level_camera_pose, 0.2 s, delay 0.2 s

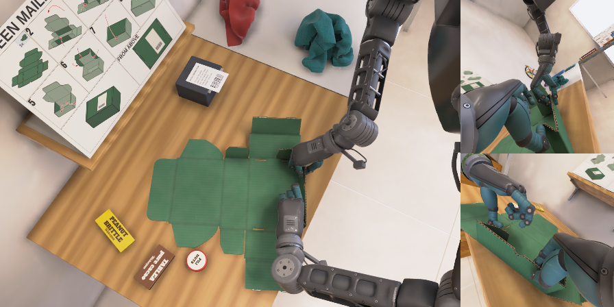R 160 1080 445, -8 99 -7, -99 -8 -6, 0, tips 16 36 123, 21 49 125, 5 48 124, -13 47 122. L 126 1055 349, 5 78 62, -3 62 -78, 29, tips 17 -16 107, 16 -77 107, 6 -43 74, -10 -40 66. Base. Camera 1138, -4 91 42, 100 4 0
R540770361492599493401492494000t500500500i500500500m500500500r500500500 L531764337505578562497562422029t500500500i500500500m500500500r500500500 B500500500

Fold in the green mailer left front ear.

R540771361493599493400492494000t503527488i497479490m500495497 L524756334504586550495551414029t499500500
